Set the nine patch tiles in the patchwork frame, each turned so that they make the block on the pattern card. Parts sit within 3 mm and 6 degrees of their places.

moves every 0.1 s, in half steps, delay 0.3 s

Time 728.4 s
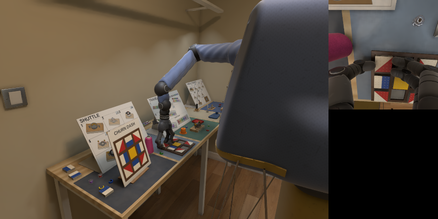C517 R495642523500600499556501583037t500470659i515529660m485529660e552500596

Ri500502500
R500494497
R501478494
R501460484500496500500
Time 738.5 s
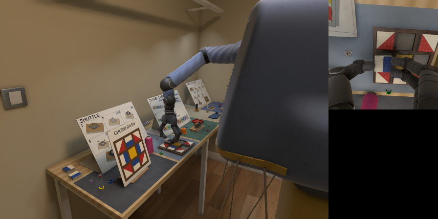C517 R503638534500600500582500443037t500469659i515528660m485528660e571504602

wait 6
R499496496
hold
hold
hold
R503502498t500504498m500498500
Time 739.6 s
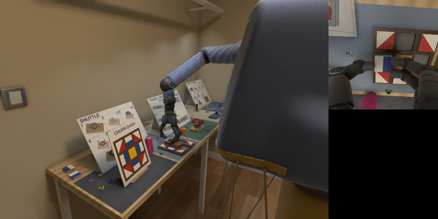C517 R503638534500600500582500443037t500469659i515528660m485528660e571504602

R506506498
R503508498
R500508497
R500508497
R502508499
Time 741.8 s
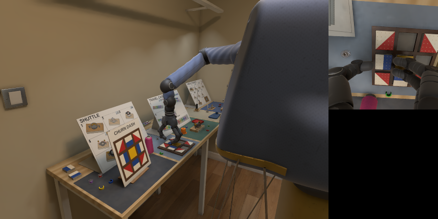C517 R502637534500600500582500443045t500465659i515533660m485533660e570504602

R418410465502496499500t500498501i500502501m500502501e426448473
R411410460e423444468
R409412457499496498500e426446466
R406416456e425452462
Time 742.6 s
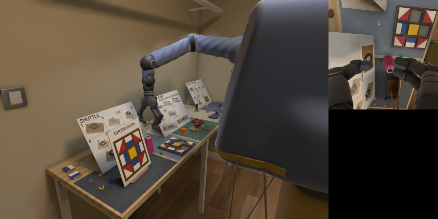C517 R467601519500600500584499446050t500463660i515535662m485536662e540481588

R405434442500498500500e426448436
R405440439e424414414
R401442437e424406402
R399446434
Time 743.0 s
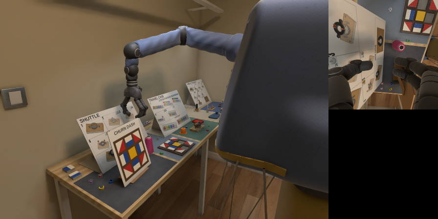C517 R443584505501600499585499448050t500463660i515535662m485536662e523470575

R398456432501498502500
R395466429
R396474426500500500500e420498400
R393484423e420506393
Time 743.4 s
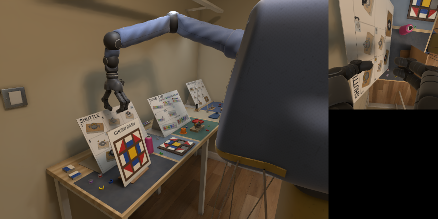C517 R420574490501600500586499449050t500463660i515535662m485536662e505456553

R393494423e421516387
R397516428501500502500
R397538435501500502500
R409568447e432584401
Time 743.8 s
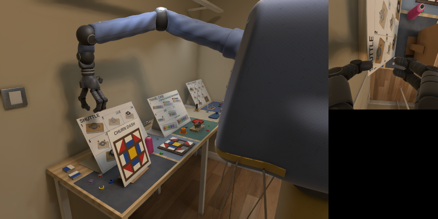C517 R399571476503600499586497448050t500463660i515535662m485536662e488457529

R424594460501500502500
R443612478500498503500
R458620495500498503500
R475624507
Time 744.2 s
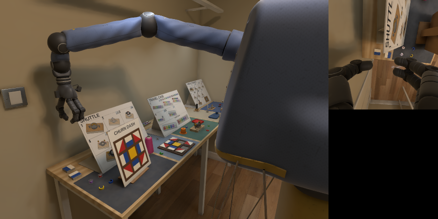C517 R376588463504600499586496449050t500463660i515535662m485536662e473472506

R485624509501504504500
R495612509502510506500
R502598506502512506500
R507582502502512506500
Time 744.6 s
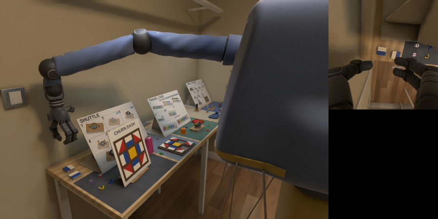C517 R371612464504600499585496448050t500463660i515535662m485536662e468492497

R507564500502512506500
R507544500
R506528498501504502500
R503512500e496514488
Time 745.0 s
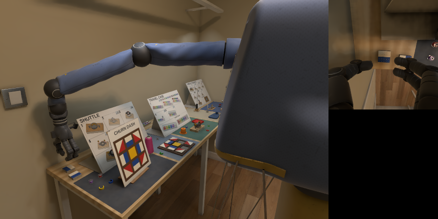C517 R371631464501600500580499440050t500463660i515535662m485536662e467505498

R502504499e499506488
Re500506490
hold
hold
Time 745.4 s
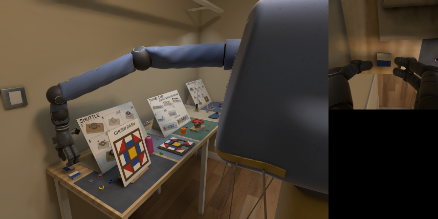C517 R371635464500600500579500439050t500463660i515535662m485536662e467507498

hold
hold
hold
hold
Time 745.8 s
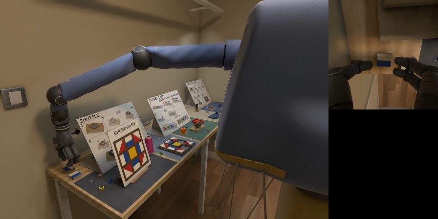C517 R371635464500600500579500439050t500463660i515535662m485536662e467507498

hold
R504498499
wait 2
R503506498500496500500
R505516494500494500500
R504524495
R503526498
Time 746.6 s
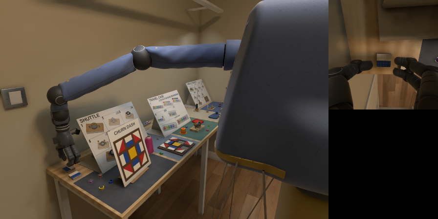C517 R372636464500600500580500440050t500463660i515535662m485536662e467507498

R503524498
R503516498t500505498i500496498m500496498
R502508499i500495498m500495498
R502502499m500495499
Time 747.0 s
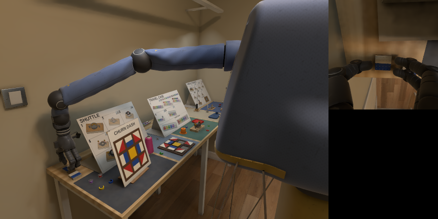C517 R372643464500600500581500441050t500463660i515535661m485536661e467511496

Rt500504500i500495500m500495500
Rt500505500i500495500m500495500
Ri500495500m500496500
Rt500501499i500500499m500499500
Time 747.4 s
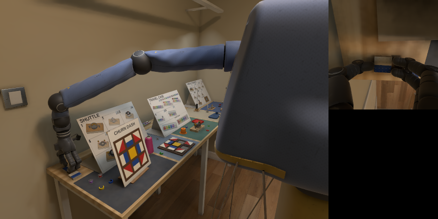C517 R372644464500600500581500441039t500468658i515530660m485530660e467512496

R502496499t500503498i500499499m500498499
R502480499500498500500
R500458500500494500500t500504499i500498500m500497499
R500430500499486498500
R500408497499480496500
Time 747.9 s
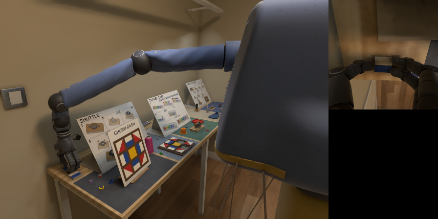C517 R372642464500600500581500441037t500470659i515529660m485529660e467511497

R504392492499476496500i500497499
R512386486498476494500
R527386479499480496500
R542390473499486496500e511418511
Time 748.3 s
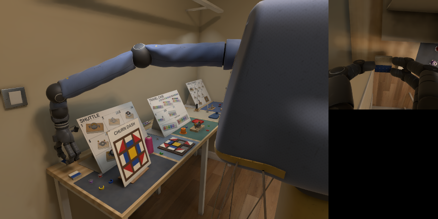C517 R372623463502600500589498454037t500470659i515529660m485529660e468498498

R561396471499496496500e517418522
R577402469500504497500e526426540
R593412476502510499500e534430554
R601420488500516497500e543420555
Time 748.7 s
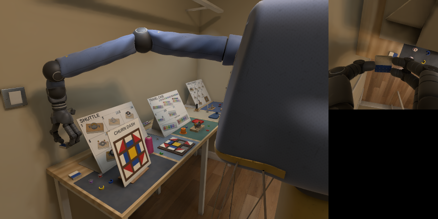C517 R378602459504600499593496463037t500470659i515529660m485529660e471477504

R610432499499522498500e547436567
R616440509499526498500e553450578
R618450525499530498500e560442575
R618458538500536497500e565450578
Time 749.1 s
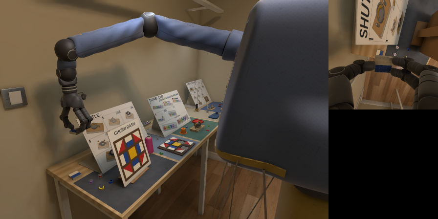C517 R398583455503600500589498455037t500470659i515529660m485529660e482460518

R618466545500538497500e565478588
R615476551500540497500e569492593
R614484556500540497500e572500594
R615492558500542497500e574504590
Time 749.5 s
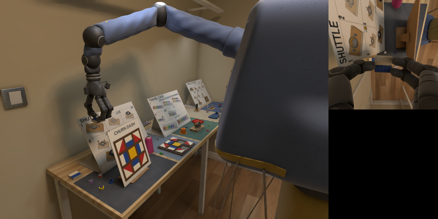C517 R427571463501600500574499432037t500470659i515529660m485529660e497449538

R616502559499544498500e579512590
R613512559500544497500e578522589
R609526560500544497500e576530583
R606540560500544497500e577534577
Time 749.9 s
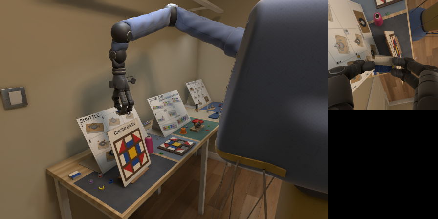C517 R449569475501600500552500415037t500470659i515529660m485529660e514449558

R604552556500542497500e573546572
R599560553500542497500e570554568
R592570551500540497500e565560561
R587576547500538497500e564562557
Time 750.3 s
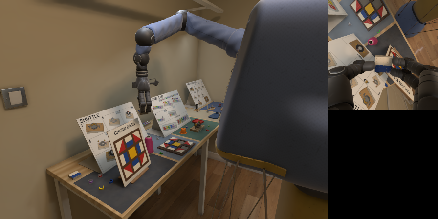C517 R476578491501600500518499402037t500470659i515529660m485529660e531456575

R584582544500538497500e564568554
R580584542500538500500e566576550
R579588540501536502500e569576548
R579588537501534502500
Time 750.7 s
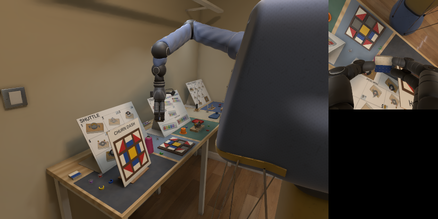C517 R493593501502600499491499400037t500470659i515529660m485529660e545469588

R575588536502534499500
R570584532502530499500
R561576524501526502500e565562526
R552566518501522502500
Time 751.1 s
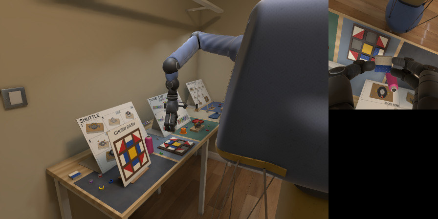C517 R511613511501600499464499407037t500470659i515529660m485529660e559486597

R538554514501516502500e553558517
R527546509501510502500e547554515
R518534504501506502500
R507522500
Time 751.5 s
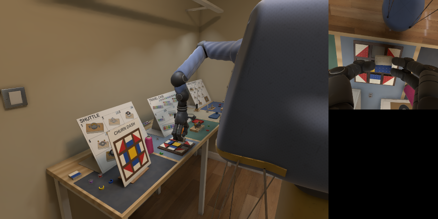C517 R524632517501600499446500416037t500470659i515529660m485529660e570499602

R502510499
hold
hold
hold
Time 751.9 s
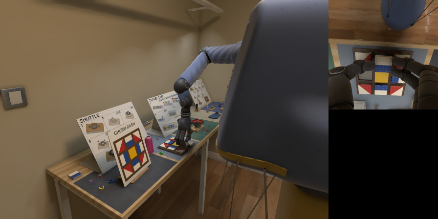C517 R527638518500600500444500417037t500470659i515529660m485529660e573505602

hold
hold
hold
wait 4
R499496496
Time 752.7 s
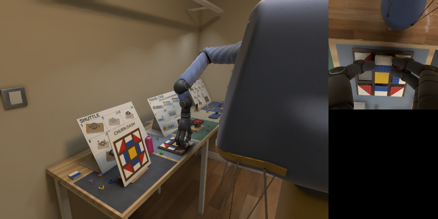C517 R526638518500600500444500417037t500470659i515529660m485529660e573505602

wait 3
R503502498
R504506499
R503510498
R503510498
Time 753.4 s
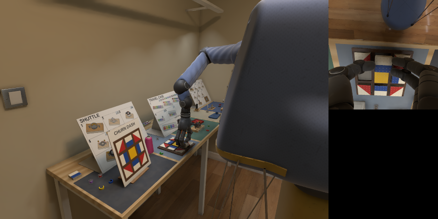C517 R527638518500600500444500417037t500470659i515529660m485529660e573505602

R502510496
R500508497
R500504497
R500502497
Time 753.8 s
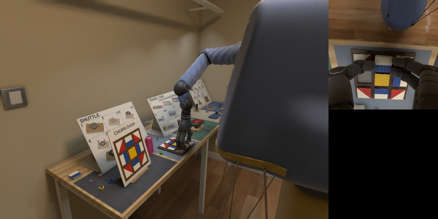C517 R527641518500600500444500417037t500470659i515529660m485529660e573507602

hold
hold
hold
R500496497t500502499i500499499m500498499
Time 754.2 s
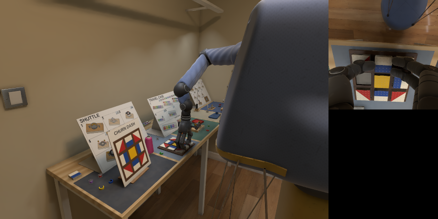C517 R527642518500600500444500417037t500470659i515529660m485529660e573508602

R500494497t500501500i500499500m500499500
Rt500498500i500502500m500502500
Rt500497500i500503500m500503500
Rt500496500i500504500m500504500
hold
R500494497
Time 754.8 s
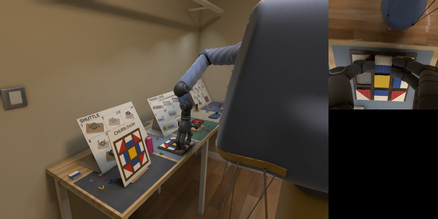C517 R527641518500600500444500417038t500469659i515530660m485530660e573508602

R496480498500502500500
R489462499
R469442499500506500500e490458500
R446428499500512500500t500497501i500502501m500502501e474446492
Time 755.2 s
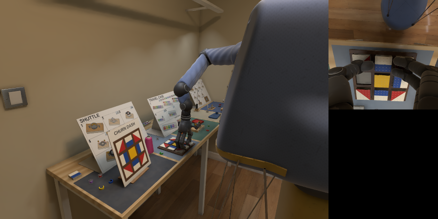C517 R526640518500600500443500418045t500466659i515533660m485533661e573507602

R420422498499516498500e463442488
R402424497498518497500i500502501m500502501e452444484
R392430494499518498500
R387438488500518500500
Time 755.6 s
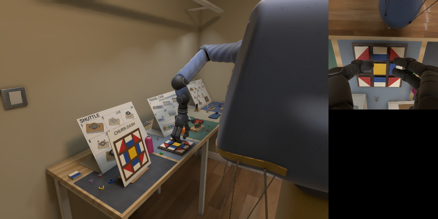C517 R518628518500600499438499422047t500464660i515534661m485534661e567495601

R385446482499518498500e430466471
R383454476499518498500e422468464
R383464466500516500500e416478459
R383470456500512500500e407490451
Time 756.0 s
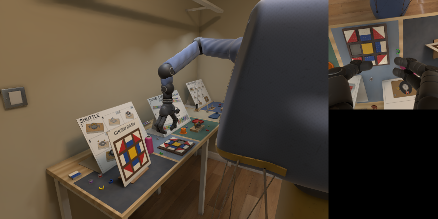C517 R493613517501600498427499431049t500463660i515535661m485535662e551485594

R386478444500508500500e406492446
R390482433501506502500e402496439
R399486421e402500432
R406490414501500502500e404500425
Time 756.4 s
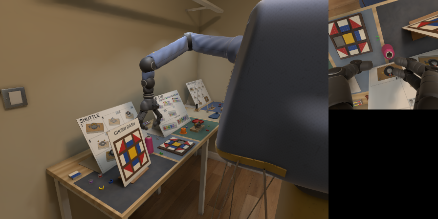C517 R467606509503600497420500440049t500463660i515535661m485535662e530481582

R409494408501496502500e406508421
R412498406e411512417
R416504403501496502500e413512410
R417508402501494502500e418516407
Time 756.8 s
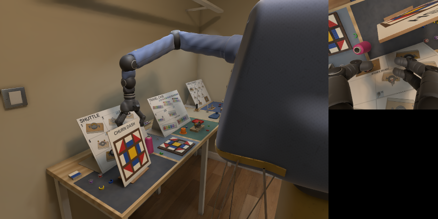C517 R442603488503600498420501440050t500463660i515535661m485535662e507481565

R414510402502494503500e421512397
R416516403502494503500
R415518406502494503500
R412524411502494503500
